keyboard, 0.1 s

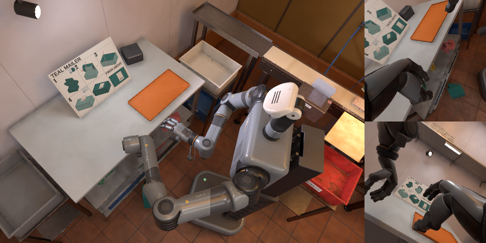R 24 1119 573, -62 70 36, -54 -71 45, 70, tips 17 3 124, 27 89 125, 6 90 124, -16 90 121. L -123 1187 483, 13 96 -25, 29 -28 -92, 27, tips 17 -25 124, 25 -68 125, 6 -69 125, -15 -69 121. Base. Camera 2156, 8 87 49, 100 -9 0

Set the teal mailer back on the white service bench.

L> x1 B -3 0 0.2
